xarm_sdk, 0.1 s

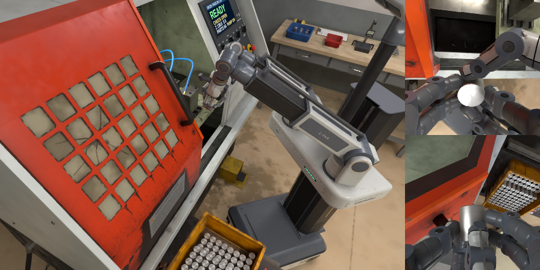R 533 -200 1218, 50 44 -75, -83 48 -27, 22, tips 0 -20 145, 12 19 146, -12 19 146. L 534 -193 1226, 2 -33 -94, -71 -67 22, 19, tips 0 19 145, 12 -18 146, -12 -17 146. Camera 884 618 1862, -27 -68 -68, -95 31 8
right.set_servo_cartesian([533.4, -200.1, 1217.7, -160.2, 37.5, -107.6])
right.set_gripper_position(147)
right.move_thumb(0.0, -19.7, 144.8)
right.move_index(11.5, 19.2, 146.1)
right.move_middle(-11.5, 19.2, 146.1)
left.set_servo_cartesian([534.2, -192.7, 1225.5, 167.1, -14.4, -43.2])
left.set_gripper_position(131)
left.move_thumb(0.0, 19.0, 145.3)
left.move_index(11.5, -17.9, 146.5)
left.move_middle(-11.5, -17.3, 146.4)

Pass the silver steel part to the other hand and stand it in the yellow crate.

right.set_servo_cartesian([533.3, -200.5, 1217.6, -160.1, 37.5, -107.6])
right.set_gripper_position(60)
right.move_thumb(0.0, -20.7, 144.8)
right.move_index(11.5, 20.2, 146.1)
right.move_middle(-11.5, 20.2, 146.1)
left.set_servo_cartesian([534.3, -192.6, 1225.9, 167.1, -14.4, -43.2])
left.set_gripper_position(30)
left.move_thumb(0.0, 0.7, 137.5)
left.move_index(11.5, -2.9, 141.5)
left.move_middle(-11.5, -3.3, 141.4)
